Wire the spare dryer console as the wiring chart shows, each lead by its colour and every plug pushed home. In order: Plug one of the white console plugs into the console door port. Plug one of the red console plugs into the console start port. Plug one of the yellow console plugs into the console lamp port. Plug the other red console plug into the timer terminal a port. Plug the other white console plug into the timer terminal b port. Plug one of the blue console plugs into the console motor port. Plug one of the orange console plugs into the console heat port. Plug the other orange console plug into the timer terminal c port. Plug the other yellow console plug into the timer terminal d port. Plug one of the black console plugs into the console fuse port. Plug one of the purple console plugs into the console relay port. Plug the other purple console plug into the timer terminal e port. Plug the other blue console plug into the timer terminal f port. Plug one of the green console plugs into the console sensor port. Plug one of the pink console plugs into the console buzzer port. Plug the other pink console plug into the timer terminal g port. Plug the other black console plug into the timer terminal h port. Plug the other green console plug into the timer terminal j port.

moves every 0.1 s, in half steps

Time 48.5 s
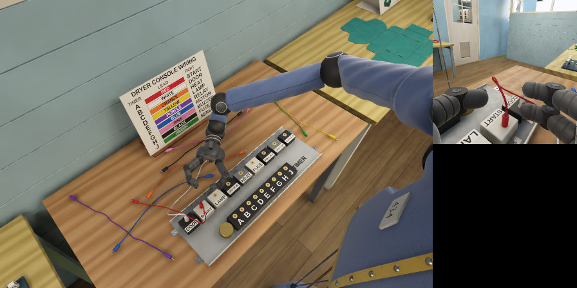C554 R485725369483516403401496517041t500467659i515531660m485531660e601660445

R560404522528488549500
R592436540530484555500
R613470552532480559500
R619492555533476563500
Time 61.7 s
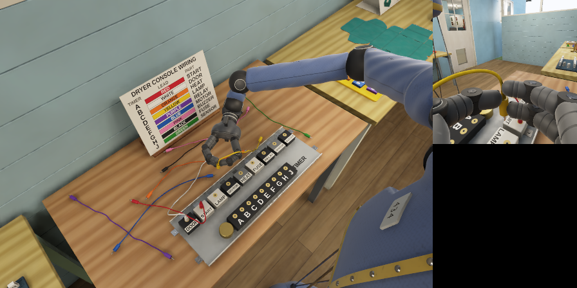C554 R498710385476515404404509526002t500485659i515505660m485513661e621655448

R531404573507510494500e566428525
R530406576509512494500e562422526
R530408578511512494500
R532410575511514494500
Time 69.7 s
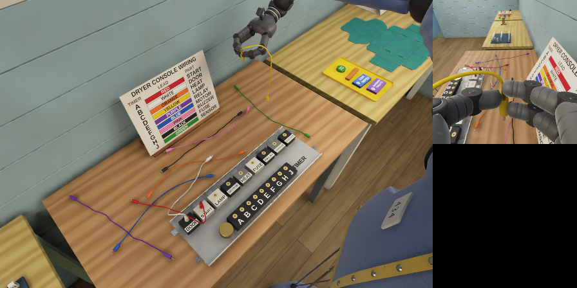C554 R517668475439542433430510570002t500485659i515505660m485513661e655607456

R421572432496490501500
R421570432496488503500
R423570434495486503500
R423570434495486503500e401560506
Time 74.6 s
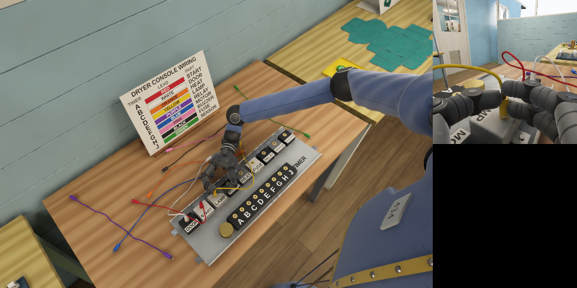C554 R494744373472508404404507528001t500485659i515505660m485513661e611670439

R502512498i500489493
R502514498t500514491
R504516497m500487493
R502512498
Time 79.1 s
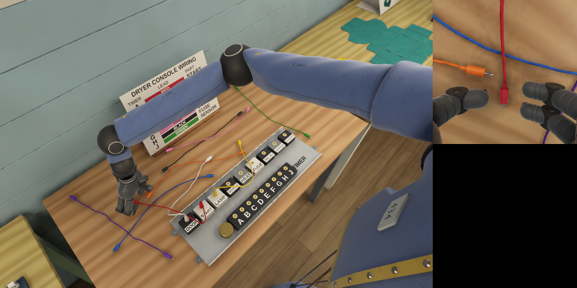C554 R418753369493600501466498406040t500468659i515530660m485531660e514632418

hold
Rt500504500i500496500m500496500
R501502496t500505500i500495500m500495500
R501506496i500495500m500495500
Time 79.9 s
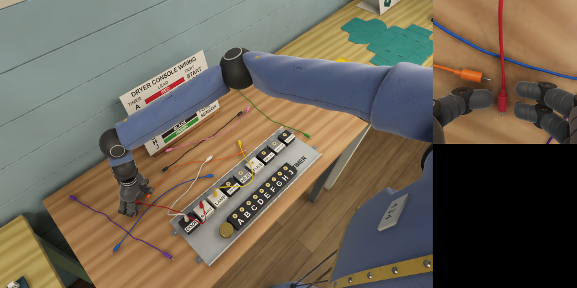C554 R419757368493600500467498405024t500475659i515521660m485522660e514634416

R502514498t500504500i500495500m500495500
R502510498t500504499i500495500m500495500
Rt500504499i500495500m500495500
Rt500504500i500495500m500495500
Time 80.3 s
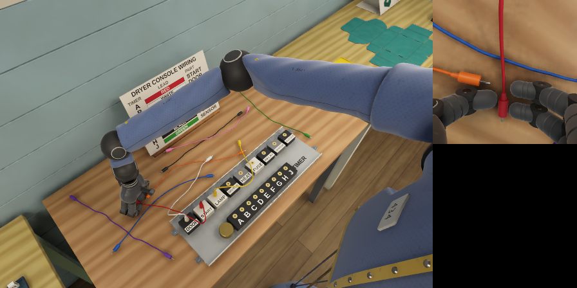C554 R419759368493600500467498405013t500479658i515515660m485516660e514636416

Rt500504500i500495500m500495500
Rt500504500i500495500m500495500
Rt500504500i500495500m500495500
Rt500499500i500495500m500501500
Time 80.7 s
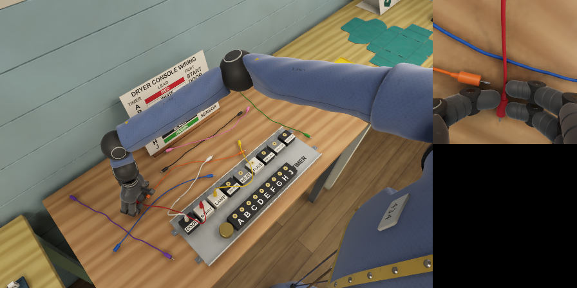C554 R419759368493600500468498405005t500483659i515509660m485512661e514636416

Rt500502499i500499499m500498499
Rt500504498i500498498m500496498
Ri500499499
hold
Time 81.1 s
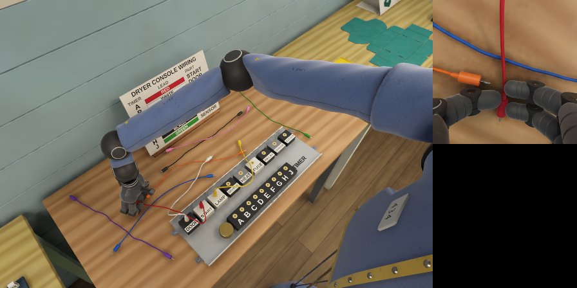C554 R419759368493600500467498405004t500484658i515509659m485512660e514636416

hold
R502482498
R502462498
R504436497498504502500
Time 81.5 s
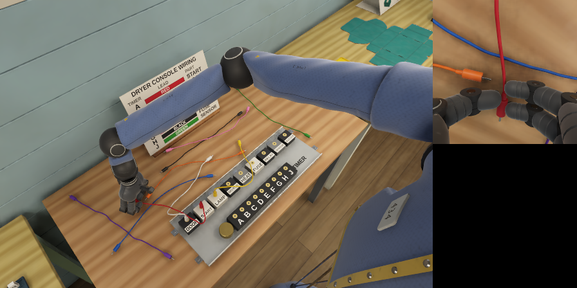C554 R419754368493600500467498406004t500484658i515509660m485511660e515634417

R510422498499512504500t500504498i500498499m500496498e517466531
R531414504497526513500t500505498i500497499m500495498e548470557
R553414508494542522500e582478579
R575428517490556529500t500506497i500496498m500494497e613488591
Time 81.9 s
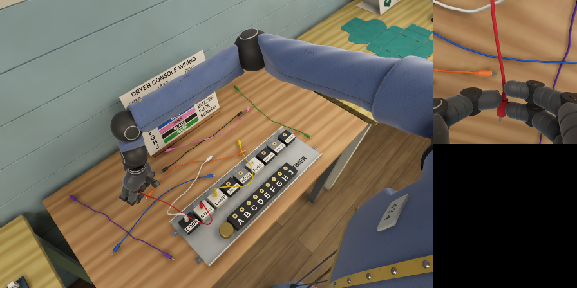C554 R426737370480598501447490416003t500484659i515508660m485511660e525628429

R586446519486562529500e630506588
R588460523480566531500e643520579
R586468523474568532500
R584468522470568531500
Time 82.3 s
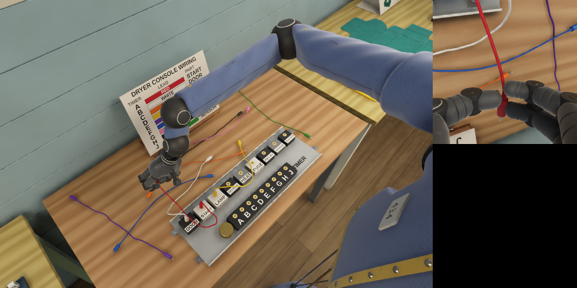C554 R444728375459591501419464453002t500484659i515508660m485511660e554630446

R582466520468566531500
R579466515464566532500
R579464508459564531500e666520533
R582462500455560532500e668514523
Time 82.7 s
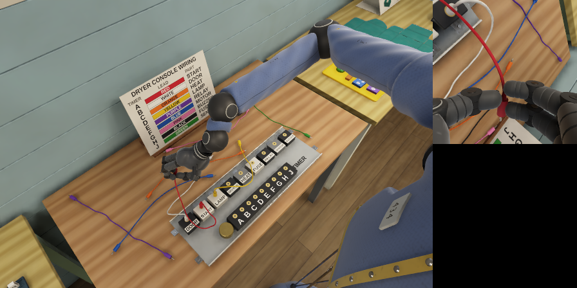C554 R460720378440580501420441506002t500484659i515508660m485512660e586636454

R582462491453558532500e670516514
R578466482453552532500e660518502
R570470475455544530500e646516495
R566474474457538529500e632516485
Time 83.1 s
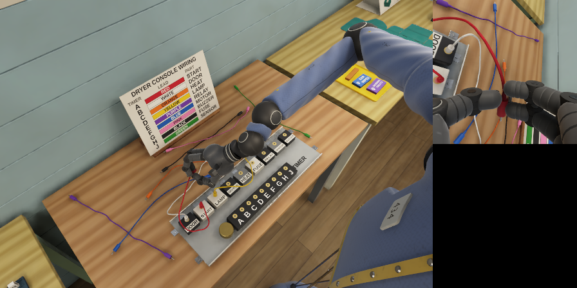C554 R476713374426567501444436553002t500484659i515508660m485512660e616639455

R562478475459534527500
R562482475460530526500
R562486473460528526500
R564492473461526528500
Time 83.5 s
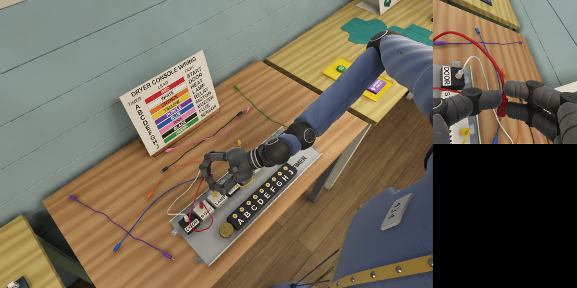C554 R488709368416554501468449580002t500484659i515507659m485512660e636643451

R563494471463524528500
R567498468463522528500
R570506463461520528500e558534466
R572514461461518530500
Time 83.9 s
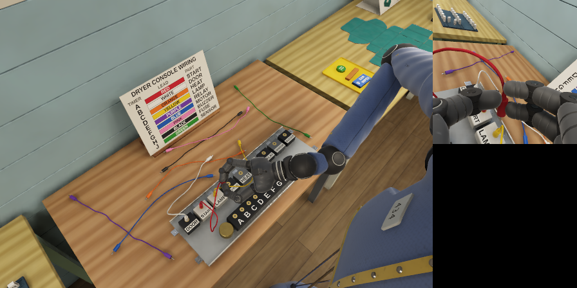C554 R502708362407537501489471595002t500484659i515507659m485511660e650651444

R575524456464516532500
R582546451465512538500
R582572451469510539500
R560598463482506530500e519572443
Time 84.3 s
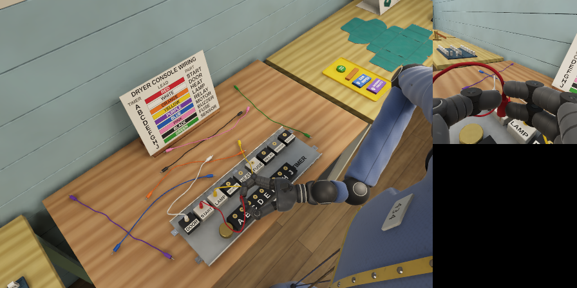C554 R518718353401513502501494600002t500484659i515507659m485511660e660663433

R528610476494502520500e495568454
R492604489
R471586496
R461550498
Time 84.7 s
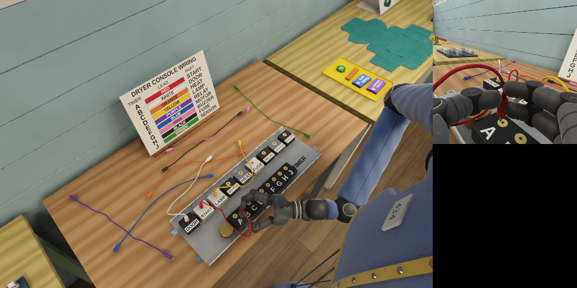C554 R516738351400507502502495600002t500484659i515507659m485511660e657676425

R465518499
R479502498
hold
hold
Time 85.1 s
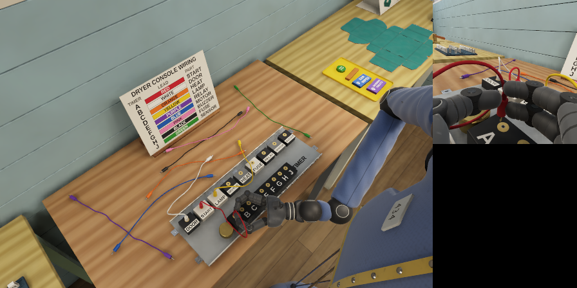C554 R512740351400507502502495600002t500484659i515507659m485511660e654679423

hold
R504498499
R507498503
R509498504
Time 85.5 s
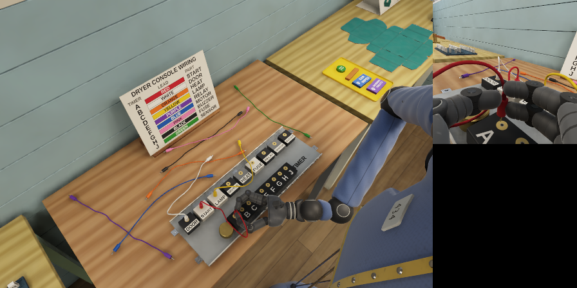C554 R513740352400508502502495600002t500484659i515507659m485511660e654678424

hold
R502500500
R500504498
R500504498
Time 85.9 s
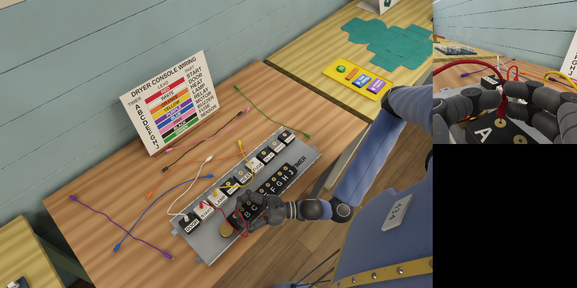C554 R513740352400508502502495600002t500484659i515507659m485511660e655678424

R500504498
R498506498
R498506498
R500506498
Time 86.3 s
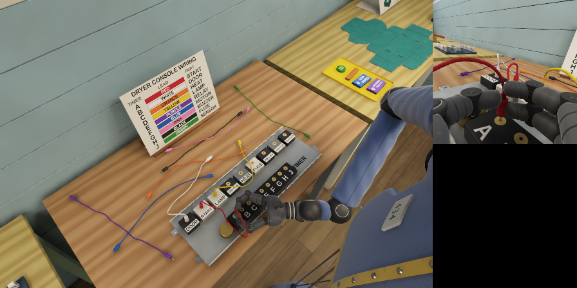C554 R512742353400507502502495600002t500484659i515507659m485511660e654679423

R502506498
R501506496
hold
R502502498
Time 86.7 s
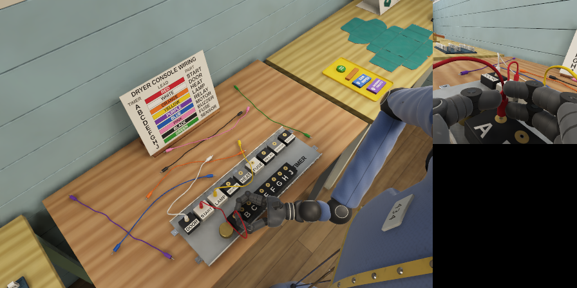C554 R512743352400507502502495600002t500484659i515507659m485512660e654679423

hold
hold
R502504498t500507496i500496498m500492497e495498503
R502508498t500511494i500493496m500489495
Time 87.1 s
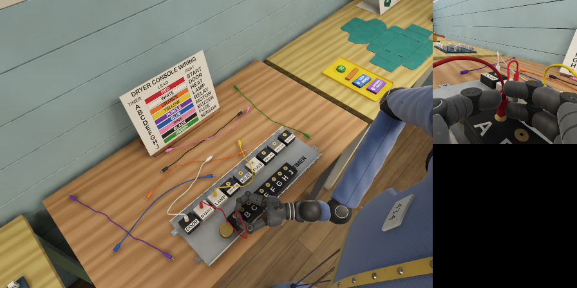C554 R513743353400507502502495600002t500484659i515507659m485511661e654679423

R501510496t500513492i500491495m500487493
R501512496t500514492
R502514498
R502516498
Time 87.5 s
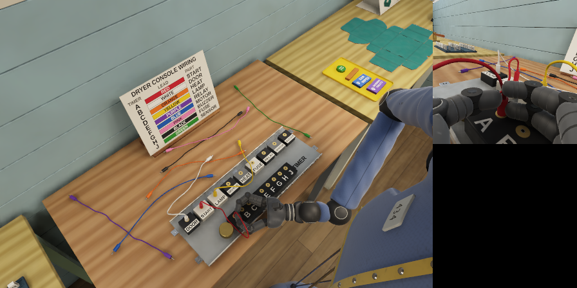C554 R512745352400507502502495600001t500485659i515506659m485511661e653680423

hold
Ri500492495
hold
hold
R502510498
R502512498
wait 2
R504508497t500511493i500495496m500489494
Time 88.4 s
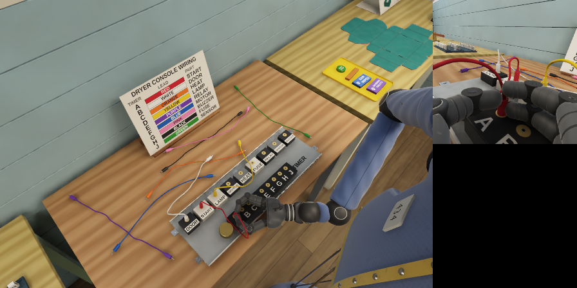C554 R512745352400507502502495600001t500485659i515506659m485511661e653680422

R504504497t500501498i500507500m500501498
R502500498t500488500i500518501m500510499
R502496498t500483500i500522501m500517500
Rt500484500i500518501m500518500
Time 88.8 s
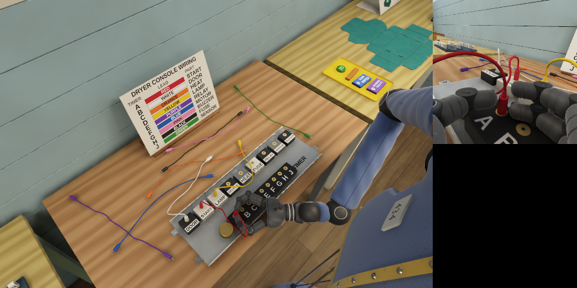C554 R513745352400508502502495600022t500475659i515521660m485520660e654680422

Rt500492500m500511500
Rt500498500
R502498498
R504498499
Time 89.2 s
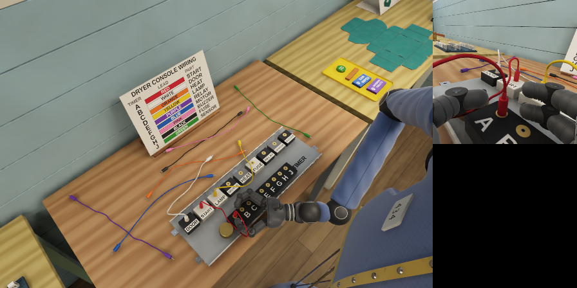C554 R513745352400508502502495600040t500468659i515530660m485530660e654680422

R521494504
R544488507
R568476513
R581458516e544438528
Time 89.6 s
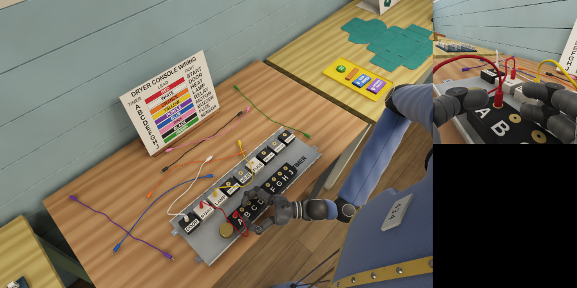C554 R521742354400508502502495600040t500468659i515530660m485531660e659675425

R568428515e540428535
R546398507e536424537
R521380502e530426535
R506374499e521428534
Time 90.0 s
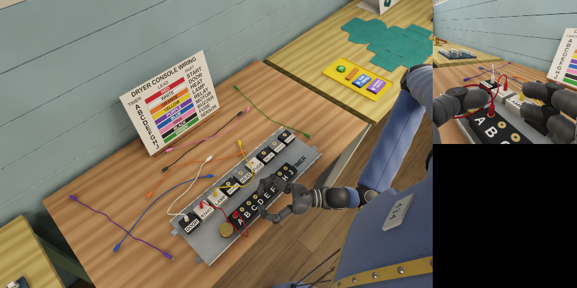C554 R532723357400509503502495600040t500468659i515530660m485531660e667659432

R495374503502500500500e515428534
R485380515504500497500e513422536
R464404542509498486500e501404545
R446432566515498474500
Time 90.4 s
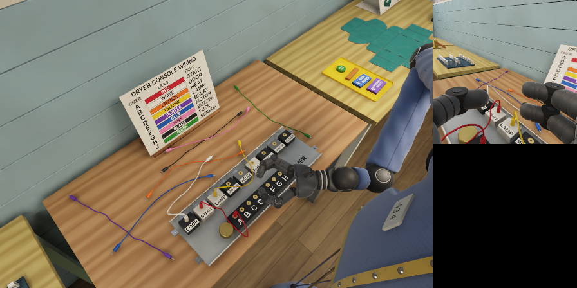C554 R528700362401514503502492600040t500468659i515530660m485531660e669643440

R436462576518496470500
R438484574518494468500
R443494569516494466500
R451496561516494468500
